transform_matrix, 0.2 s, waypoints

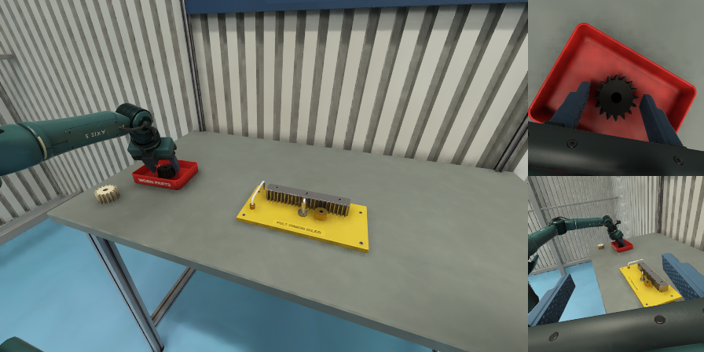R 367 -228 295, 28 96 -7, 96 -27 10, 110. L 604 526 33, 42 16 -89, 35 -93 0, 63. Base. Camera 114 29 382, 81 28 -52, 32 -95 0
right matrix: -0.080 0.956 0.282 0.367 0.096 -0.274 0.957 -0.228 0.992 0.103 -0.070 0.295; gripper: 0.110
left matrix: 0.834 0.355 0.423 0.604 0.315 -0.935 0.163 0.526 0.453 -0.003 -0.892 0.033; gripper: 0.063
base: 0.000 0.000 0.000

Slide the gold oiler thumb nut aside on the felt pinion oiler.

left matrix: 0.834 0.353 0.424 0.604 0.314 -0.935 0.162 0.526 0.454 -0.002 -0.891 0.033
